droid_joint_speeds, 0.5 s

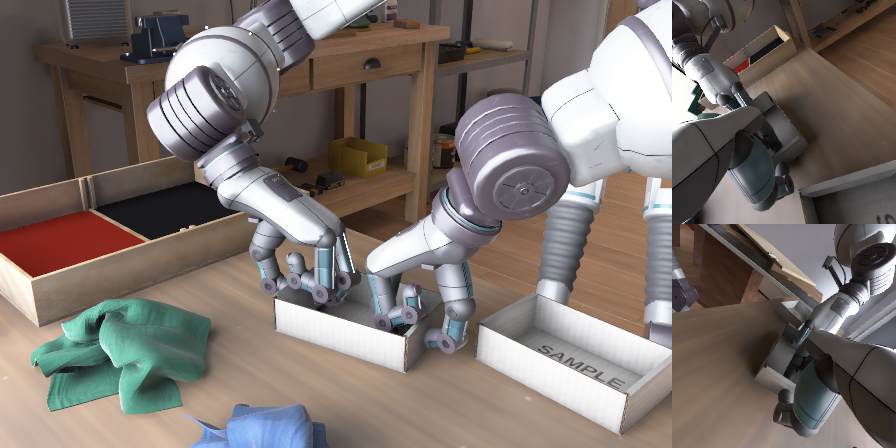R joints 47 55 -33 94 96 -71 -70, 620 -332 14, 2 6 -100, 9 99 6, 8, tips 24 39 132, 27 76 134, 8 58 85. L joints 105 10 -113 80 -70 41 132, 640 -185 5, 3 12 -99, 26 96 12, 0, tips 25 -44 132, 28 -67 133, 9 -57 76. Torso joints 483. Camera 1245 -22 401, -85 -37 -38, -40 92 0

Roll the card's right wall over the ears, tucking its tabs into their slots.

[0.11, 0.00, -0.11, 0.05, -0.22, -0.11, 0.12, 1.00, 0.000, 0.010, -0.005, -0.001, -0.009, -0.003, 0.000, 0.000, -0.009, 0.00, 0.00, 0.00, 0.00, 0.00, 0.00, 0.00, 1.00, 0.000, 0.000, 0.000, 0.000, 0.000, 0.000, 0.000, 0.000, 0.000, 0.000]
